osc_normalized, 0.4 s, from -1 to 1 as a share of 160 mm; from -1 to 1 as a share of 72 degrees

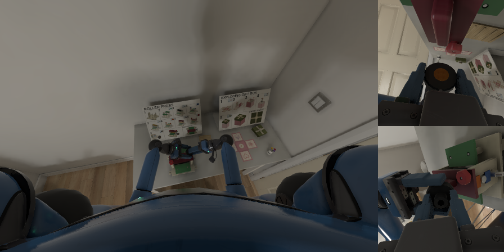R 381 -43 187, 0 82 -58, 0 -58 -82, 31. L 381 -23 175, 0 -82 -57, 100 0 0, 52. Base. Camera 99 -4 941, 53 -3 -85, -6 -100 0

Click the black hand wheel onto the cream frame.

[-0.179, -0.237, 0.053, -0.146, 0.002, 0.000, -0.52, 0.000, 0.000, 0.000, 0.000, 0.000, 0.000, 0.10, 0.000, 0.000, 0.000]
